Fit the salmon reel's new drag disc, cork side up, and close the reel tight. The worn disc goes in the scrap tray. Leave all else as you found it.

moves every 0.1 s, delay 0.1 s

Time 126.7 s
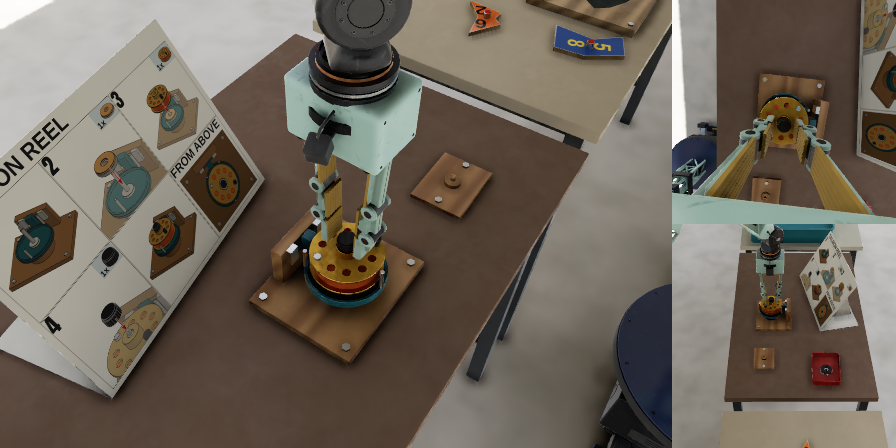C550 R504659382500600500415500553038e592497396

R500500500500459500500
R500500500500459500500
R500500500500459500500
R500500500500459500500
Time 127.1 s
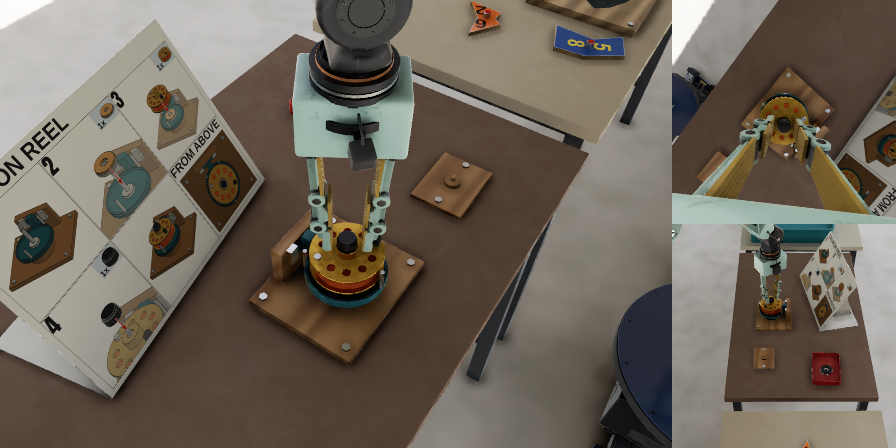C550 R504659382500600500401500488038e592497396

R500500500500458500500
R500500500500459500500
R500500500500459500500
R500500500500459500500
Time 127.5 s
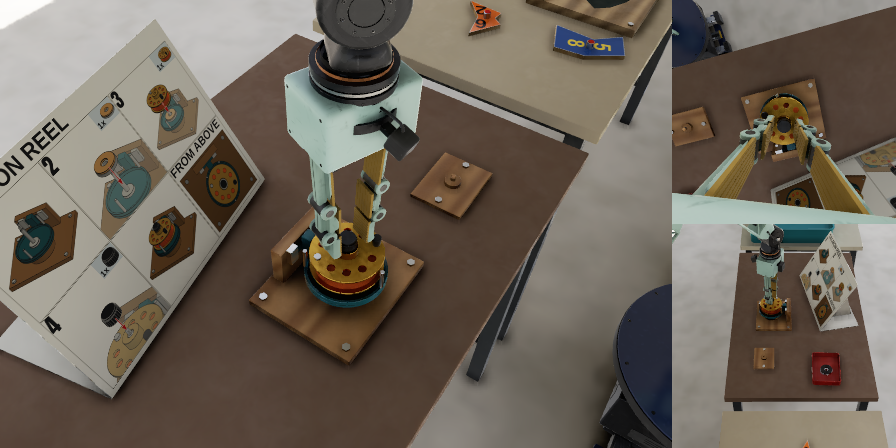C550 R504659382500600500426500433038e592497396

R500500500500459500500
R500500500500459500500
R500500500500459500500
R500500500500458500500
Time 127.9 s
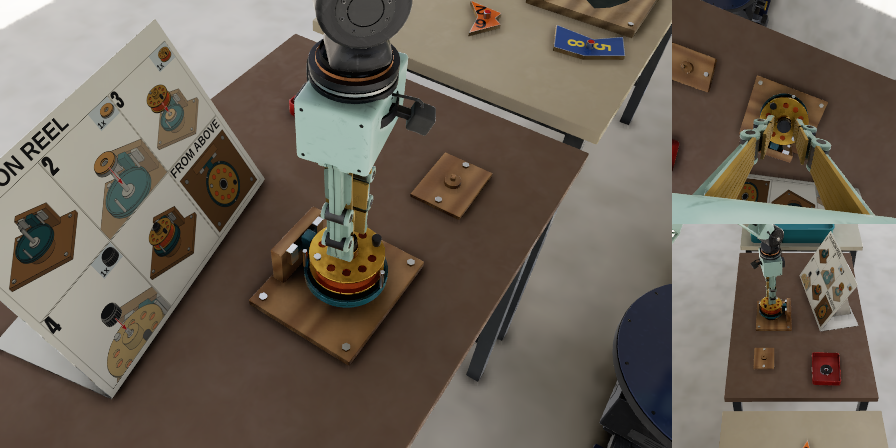C550 R504659382500600500470500405038e592497396

R500500500500459500500
R500500500500459500500
R500500500501459500500
R500500500501459500500
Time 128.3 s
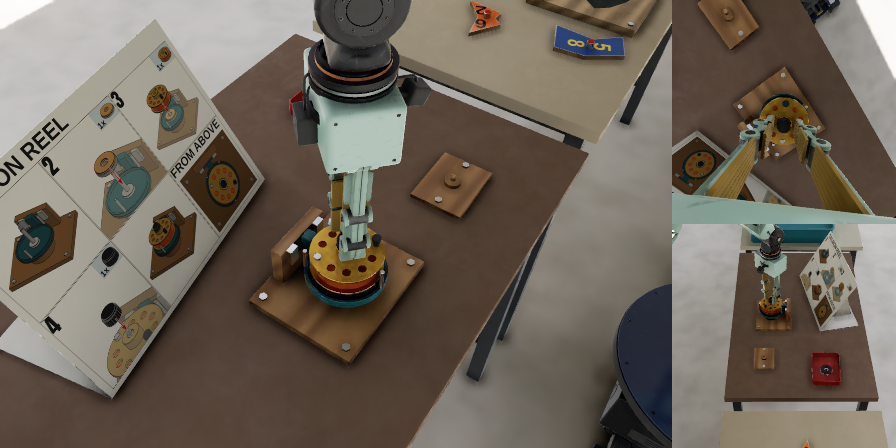C550 R504659382500600500529500404038e592497396

R500500500500459500500
R500500500500459500500
R500500500500459500500
R500500500500459500500
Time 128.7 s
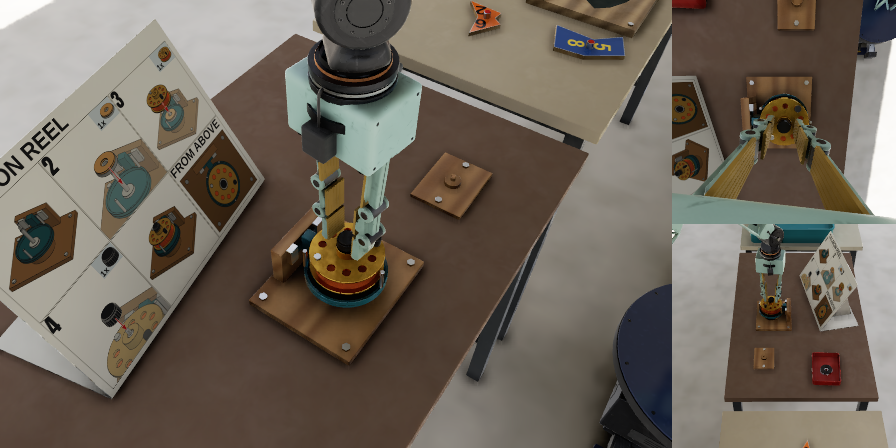C550 R504659382500600500583500444038e592497396

R499500500500458500500
R500500500500459500500
R500500500500459500500
R500500500500459500500
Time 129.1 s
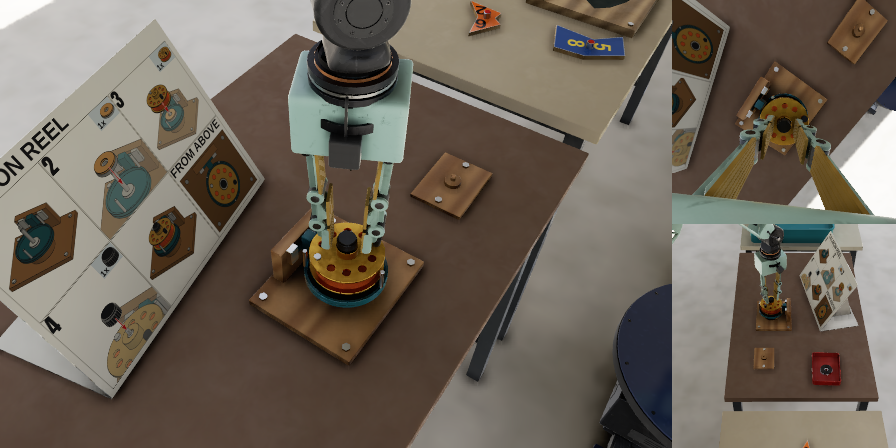C550 R504659382500600500600500494038e592497396

R500500500500459500500
R500500500500459500500
R500500500500458500500
R500500500500458500500
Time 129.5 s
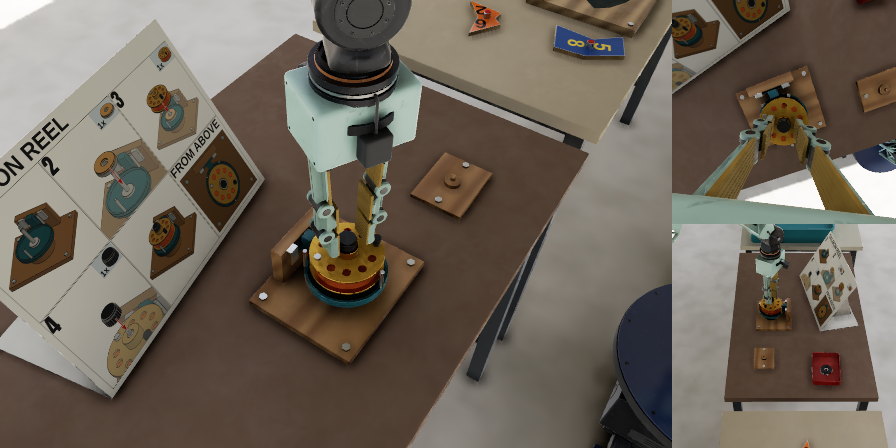C550 R504659383500600500585500552038e592497396

R500500500500459500500
R500500500500459500500
R500500500500459500500
R500500500500459500500
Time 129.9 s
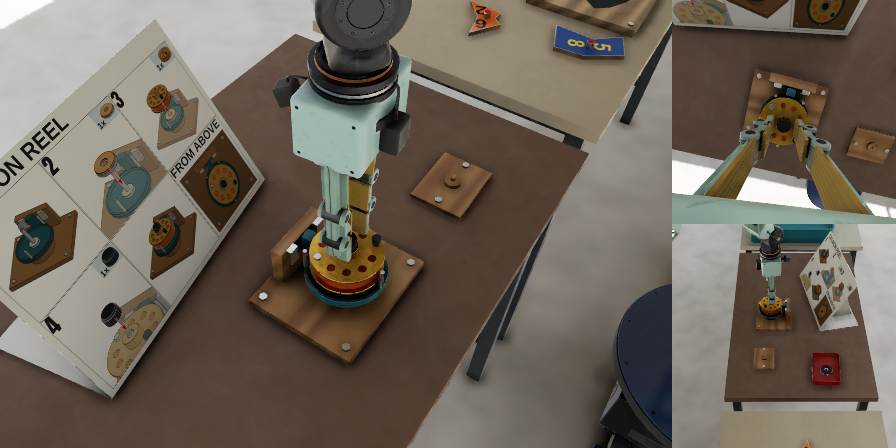C550 R504659382500600500540500592038e592497396

R500500500499467500500
R500500500499482500500
R500500500500495500500
hold
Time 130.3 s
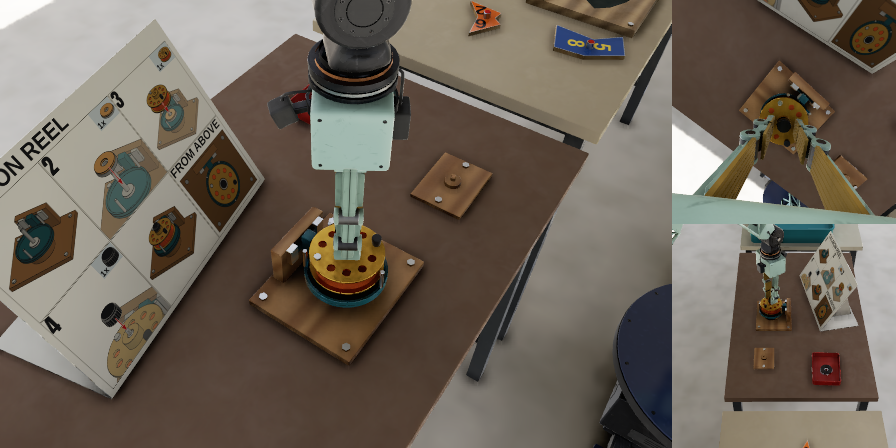C550 R504659383500600500502500600038e592497396

hold
R500500500500501500462
R500500500
R500500500500500500500
